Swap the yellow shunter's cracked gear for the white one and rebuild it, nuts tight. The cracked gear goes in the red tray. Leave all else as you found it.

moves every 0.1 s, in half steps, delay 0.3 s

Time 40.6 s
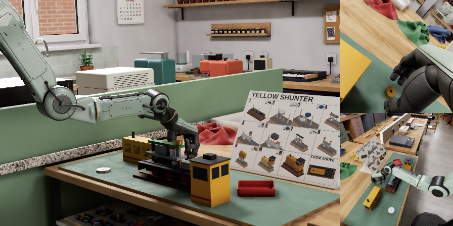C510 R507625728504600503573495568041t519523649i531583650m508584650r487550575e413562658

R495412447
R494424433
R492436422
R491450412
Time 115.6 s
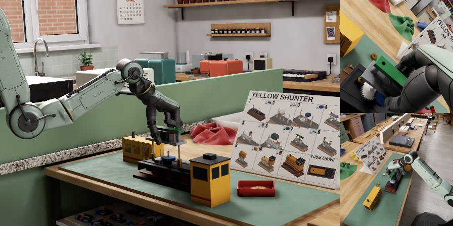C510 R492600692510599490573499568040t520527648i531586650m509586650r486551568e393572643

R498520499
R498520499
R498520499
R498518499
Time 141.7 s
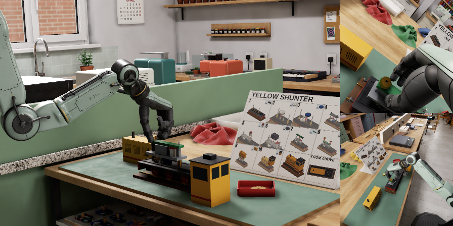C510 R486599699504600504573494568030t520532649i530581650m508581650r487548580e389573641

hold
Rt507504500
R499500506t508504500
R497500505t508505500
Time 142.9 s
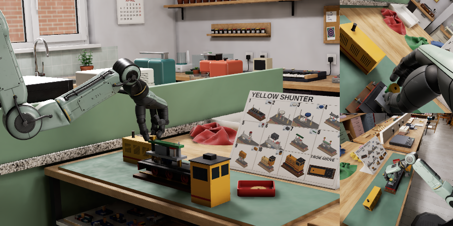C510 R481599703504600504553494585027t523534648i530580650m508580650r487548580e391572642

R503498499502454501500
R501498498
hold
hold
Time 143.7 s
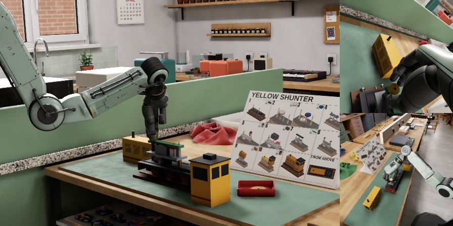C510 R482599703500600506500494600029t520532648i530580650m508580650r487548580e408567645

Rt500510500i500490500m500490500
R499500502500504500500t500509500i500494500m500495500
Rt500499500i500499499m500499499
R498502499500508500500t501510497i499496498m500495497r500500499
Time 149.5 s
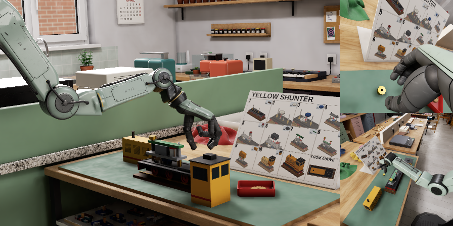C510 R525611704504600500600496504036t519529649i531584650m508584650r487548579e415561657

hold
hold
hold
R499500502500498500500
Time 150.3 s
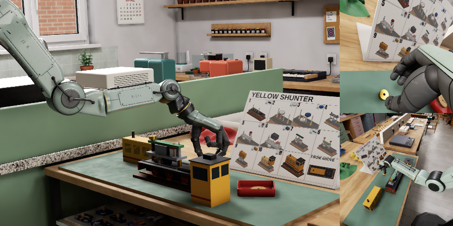C510 R529618704505600500600495506036t519528649i531584650m508584650r487548579e420559659

R499542502t500503500m500499500r499500500
R499542502t500498500i500499500r500500501
R500534500
R500520500t500498500
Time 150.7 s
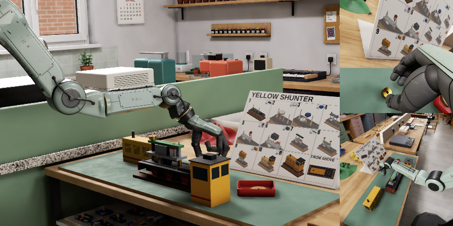C510 R529623704505600500600495505031t520532648i531582650m508582650r487548579e420558659

hold
hold
hold
hold
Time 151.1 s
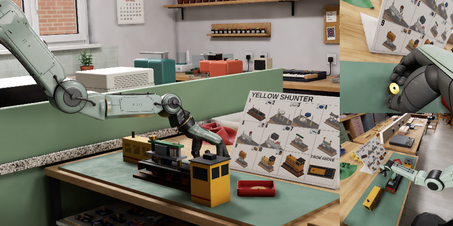C510 R529630704505600500600495505032t520531648i531582650m508582649r487548580e421558659

Rt500503500i500497500m500497500
Rt500506500i500494500m500494500
R500500500t500509500i500491500m500491500
Rt500501500i500499500m500499500
Rt500503499i500500499m500500499r500500499
Rt501506498i500499499m500499499r500500496
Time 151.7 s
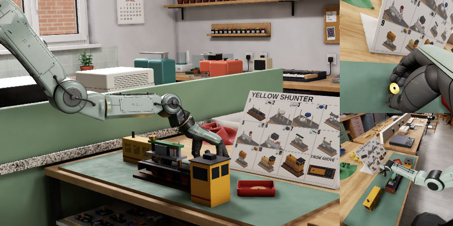C510 R529630704505600501600495505024t520534648i531578650m508578650r487548580e421558659

Rt501511498i499494499m500494499
Rt501510498r500500496
R500492500t500508498r500500497
R500478500t500509498i500495499m500495498r500500497
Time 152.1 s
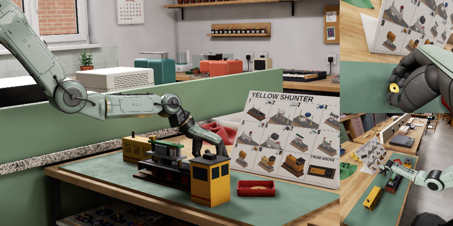C510 R529630704505600501600495505018t520539648i531575649m508576649r487548578e421558659

R500460500500494500500t500505499i500496499r500500497
R498442499500482500500r500501497
R494434494500468500500t500503499i499497499m499495498r500501497
R490436489500458500500t500505498m499494498r500501497
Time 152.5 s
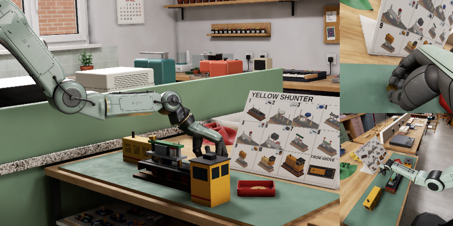C510 R529626705505600501600495506011t520543647i530572649m508574650r487549574e421558659

R488440485500452500500t500508498i499496499r500501497
R481442481499448502500
R475442475499446502500r500501498
R468440468500442500500i500498500m500492497r500502499
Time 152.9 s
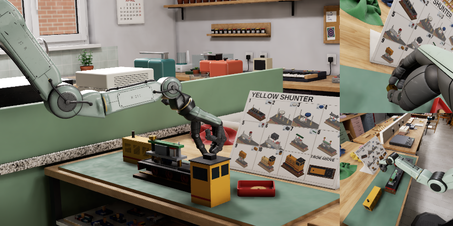C510 R528612703505600502595494531010t520543647i530571649m508573649r487550570e418560655

R460440461501438503500
R455446458501436503500t499506498
R451452453501434503500i500498499m500491496
R448462451500436504500t498507498
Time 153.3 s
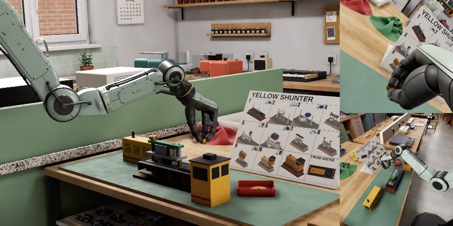C510 R521599697505600503573494568007t521545647i530568649m508573650r487551568e418562648

R448472451500438504500
R453488454498444503500
R462506462498454503500
R474520477500466504500
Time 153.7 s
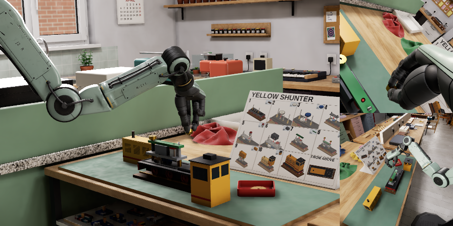C510 R510590687503600505533494594006t521545647i530567648m508573650r487552568e422561642

R487526490501480503500
R498522496499490502500t498505499i500501501
R498512499t498504499m500492497
Rt500505499m500495498
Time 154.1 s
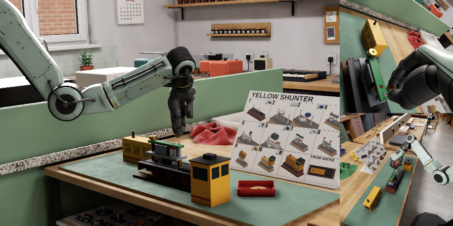C510 R503591681501600506503494600006t520544647i530566648m508573650r487552568e424559639

Rt500504499m500496499
Rt500502499i500501500r500499501
Rm500496498
Rr500499502
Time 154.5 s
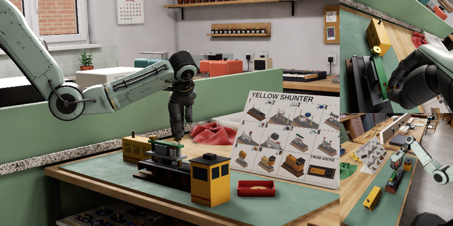C510 R503594680500600505500495600007t520544648i530568649m508573650r487552568e425559639

R503490502t499504499m500495498
R507476504
R520470517
R541474537
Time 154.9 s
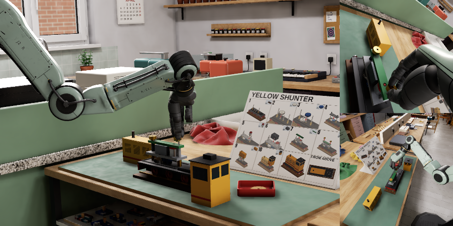C510 R503594680500600505500495600009t521543648i530568649m508573650r487551569e425559639

R560486551
R569504559i500499500
R566518557t500506499i500498500m499494498r500500499
R555524548t500507498m499493497
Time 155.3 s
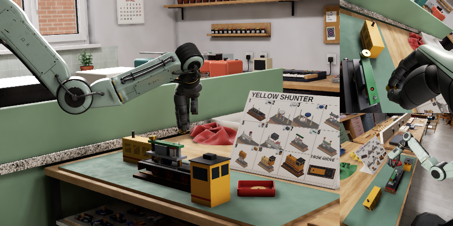C510 R509588686500600505500495600008t521544648i530568649m508573651r487551570e430555641

R546528540t500508498i500497500r500501498
R538532533t500508497i500497499m500492496
R529536525
R522538518t499505499i500499500m500493497
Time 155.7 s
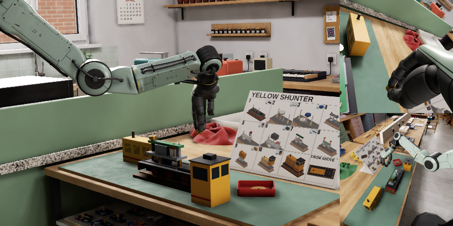C510 R523592697499600505500495600006t521545648i530567649m508573651r487551569e443544647

R518540516501500498500i500501500m500492497
R516538512t498506498
R509530508t498505498m500493497
R503522502t498502499m500494497
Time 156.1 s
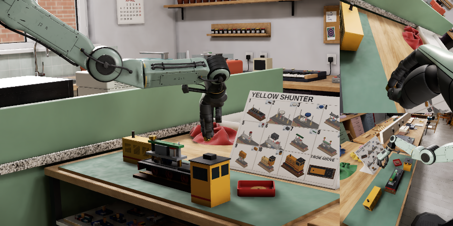C510 R529600703499600505500495600005t521545648i530565649m508573651r487552568e450534651

R502520501t498500500i500501501r500499502
R500520500r500499503
R502518501t499503500
R500516500t499503499i500501500m500496498r500499502e527448505
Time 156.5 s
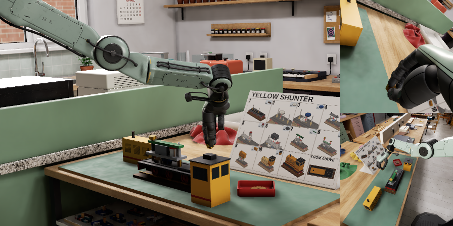C510 R530607704499600505500495600006t521545648i530566649m508573651r487552568e455527653

R498510499t499503499r500499502e527446505
Rt499502499e515470502
R500500500m500497499r500499502
R500500500t500504499m499496499
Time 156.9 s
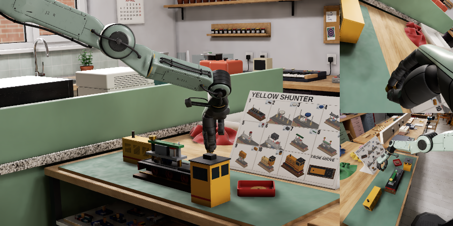C510 R530611704500600505500495600008t520543649i530568649m508572650r487550571e460519654

Re502496501
Rt500503499
Rm500496498
R502500501e491512499
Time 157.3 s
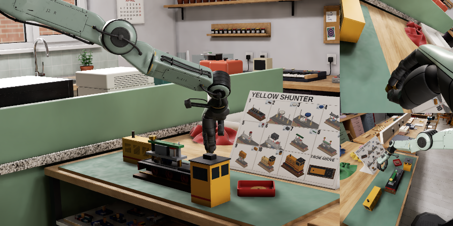C510 R530611704500600505500495600008t520543648i530568649m508572651r487549573e461516654

R503502502500504500500e477544495
R500504500500508500500e462570493
R497506498500512500500e454580491
R496508500500520500500t499503499
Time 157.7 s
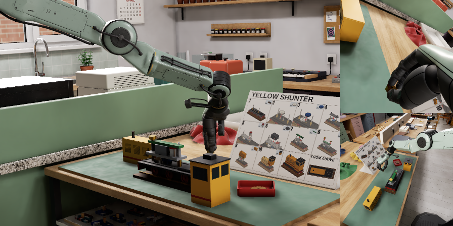C510 R531611704500600505501495600008t521543648i530568649m508572651r487549573e461516654

R496512502500528500500
R499516502501532498500i500499500
R499518502501534498500t499505499m500496498r500501499
R499516502500534500500t499506499i500498500m500495498r500501498
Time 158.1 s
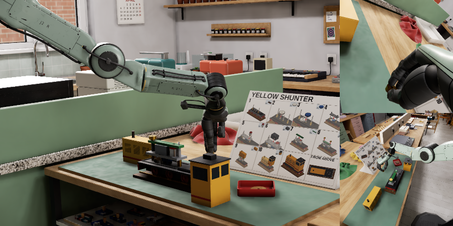C510 R530613704500600505513495599008t520543648i530568649m508572651r487549573e452532652

R499514502500534500500r500501497
R498514503501534498500r500501497
R498516503499534497500t498503499m500495498
R499516502499534497500t498501499i500501500
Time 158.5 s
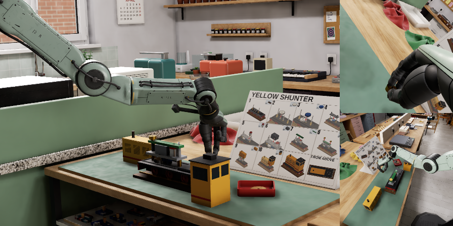C510 R530616705501600505538495592007t520544648i530567649m508572651r487550572e442544651

R499516502501532498500i500502500m500496498r500499502
R499518502500530500500t499501500r500499503
R499518502500526500500r500499504
R499522502r500499503
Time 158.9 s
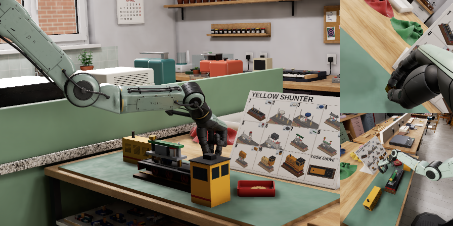C510 R530620705503600504561495579007t520543648i530566649m508572651r487551569e433552651

R499522502m500497499r500499503
R500522500498500499500t500502499
R500518500m500498499r500500502
R500508500
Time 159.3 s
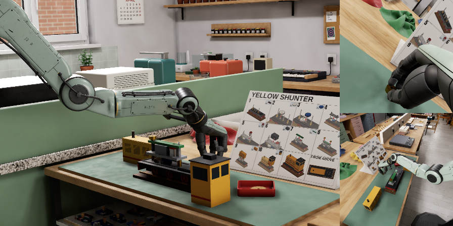C510 R530624705504600504572495569009t519542649i530568649m508572651r487549574e429555652

Rr500500502
Rt500503499
Rt501504499m499496498r500500499
Rt500503499m500497499r500500499
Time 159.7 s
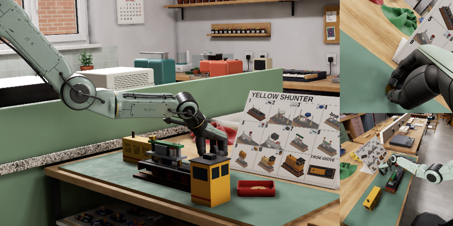C510 R530627705504600503572495569009t519542649i530568649m509572651r487549576e429554653

R500500500t499500500m500499500
Rt499499500m500501500r500500501
Rt500498500i500501500m500501500
Rt500498500i500502500m500502500
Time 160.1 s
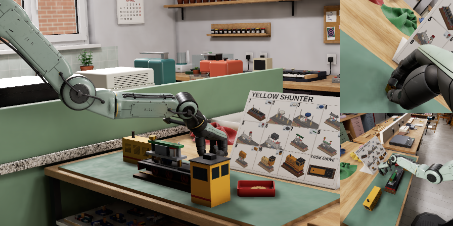C510 R530627705504600503572495569008t520543648i530568649m508572651r487549576e429554653

Rt500498500
Rt500496500i500504500m500504500
Rt500493500i500508500m500506499r500500501
Rt500491500i500511500m500508499r500499502
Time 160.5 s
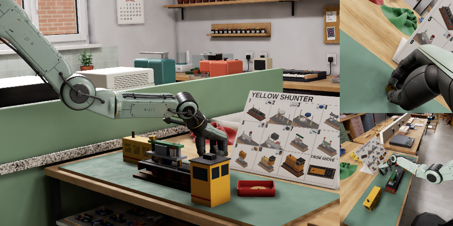C510 R530627705504600503572495569012t519541648i530569649m508573651r487549577e429554653

R500500500r500499502
Rr500500502
hold
Rr500500501
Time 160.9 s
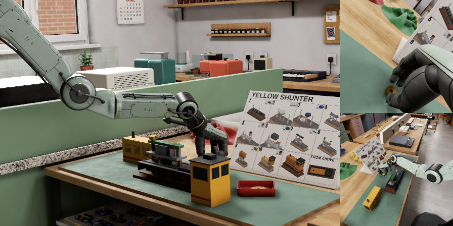C510 R530627705504600503572495569027t519533648i530578649m508580650r487549578e429554653

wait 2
R498506499
R497510498
R497512498
R498512499
hold
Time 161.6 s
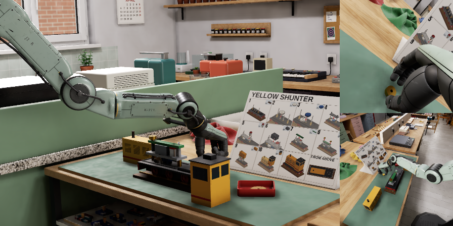C510 R530628705504600503572495569032t519531648i530581649m508582650r487548580e429554653

hold
R498502499
hold
Rt501501501m500498500
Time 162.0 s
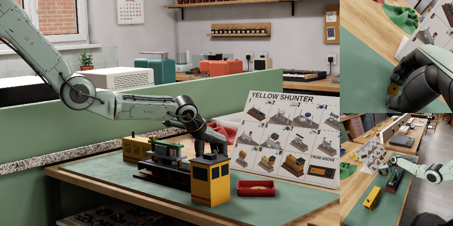C510 R529630705504600503572495569032t519531648i530581649m508582650r487548580e429554653

R500502500t500504501i501497501m500495500
Rt500507500i501493500m500491500
Rt500507500i500490500m500489500
Rt500507499i500494500m500495500
Rt500506499i500496500m500496499
Rt500505499i500500499
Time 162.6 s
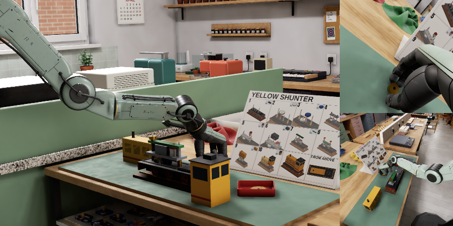C510 R529630705504600503572495569024t519533649i531577650m509576650r487548580e429554653

Rt501509498i499498499m499496499r500500498
Rt501514496i499496498m499494497r500500496
Ri499495499
R502500501t501514496i499494498m500494497r500500496
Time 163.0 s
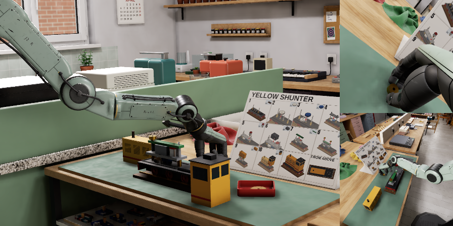C510 R529630705504600503572495569018t519535649i531573650m509572650r487548580e429554653

R502486501m500494498r500500497
R500468500r500500497
R498448499501494498500r500500497
R495434497500486500500
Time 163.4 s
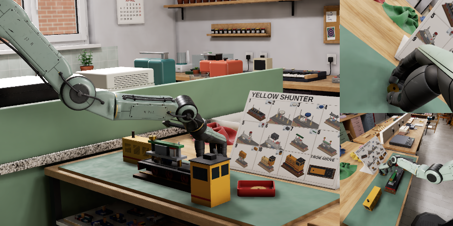C510 R529630705504600503572495569015t520538649i531573649m508571649r487548575e429554653

R491424492500476500500r500501497
R484422483500468500500
R475424475501466503500
R468428471501466503500r500501498
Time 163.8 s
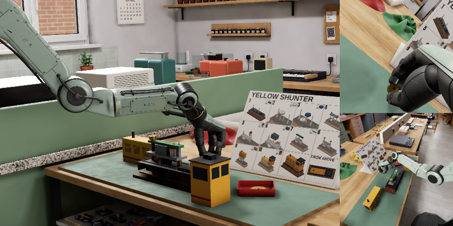C510 R529618704504600504566494575015t519538649i531573649m508571650r487548572e428556651

R464434464499466502500
R457442459499464502500
R453448454501464503500r499502499
R448456451500466504500
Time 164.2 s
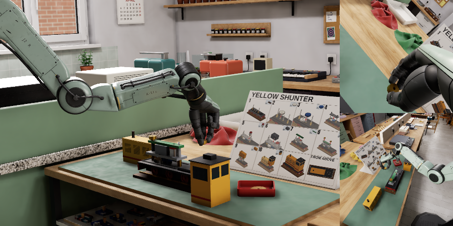C510 R523601699504600505546494589015t519538649i531573649m508571650r487550569e428556648

R446468450500466504500
R448478451500468504500
R455496458498472503500
R468514468499478502500
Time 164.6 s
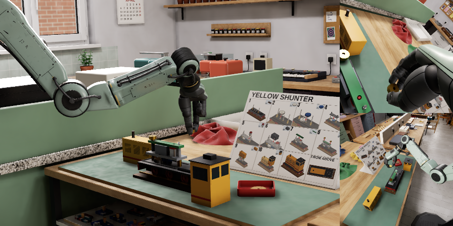C510 R512591689503600506521494598015t519538649i531573649m508571650r486552568e427557643

R480524483501486503500
R493526493499492502500
R498518499499496502500
hold
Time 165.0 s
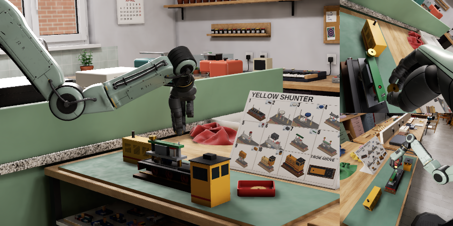C510 R503591681501600506503494600015t519538649i531573649m508571650r486552568e425559639

hold
Rt500512497
hold
hold
R501506503
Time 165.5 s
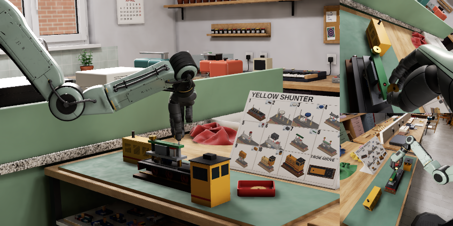C510 R503594680500600506500494600015t519538649i531573649m508571650r486552568e425559639

R502512504
R501514503
R502510501
R500510500
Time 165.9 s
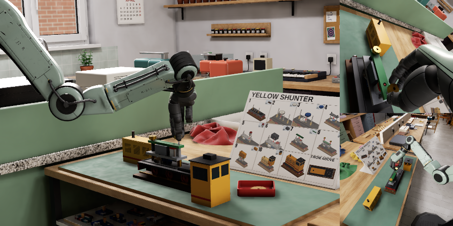C510 R503594680500600506500494600015t519537649i531572649m508571650r486552568e425559639

R500510500
hold
hold
R499502502500536500500
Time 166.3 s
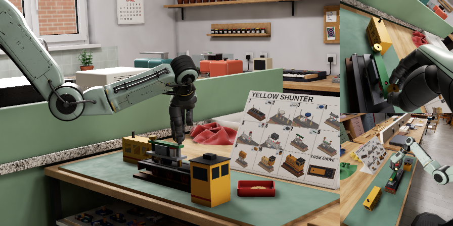C510 R503597681500600506500494600016t519537649i531572649m508571650r486552568e425559639

R499502502500572500500
R497502501500582500500
R496502502501580498500
R498502503501576498500
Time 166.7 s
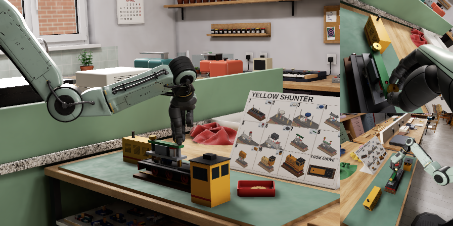C510 R503598681500600505511495599015t519537649i531572649m508571649r486552568e421561639

R499500502501554498500
R499500502501524498500
hold
hold
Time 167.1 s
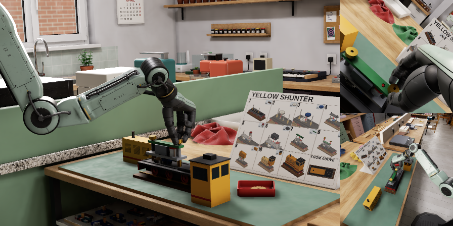C510 R503598681503600504565495576015t517537649i531572649m508571650r486552568e405569639

R497500501500502500500t502509498i499496499m500496498
Rt501503500i500499500m500499500
R498500499499502502500t500499500i500501500m500500499
Rm500501500
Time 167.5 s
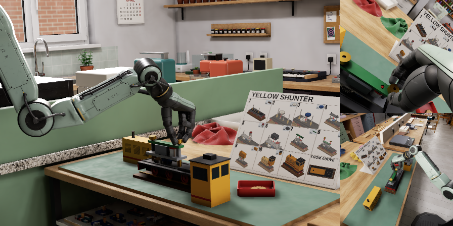C510 R503598681504600504573494568015t517537649i531572649m508571650r486552568e402570639

R505500508t500499500i500501500
R511500516500498500500t500498500
R499500525t501497500i500503500m500503500
R482500529t502498499i500506500m500508500r500498504
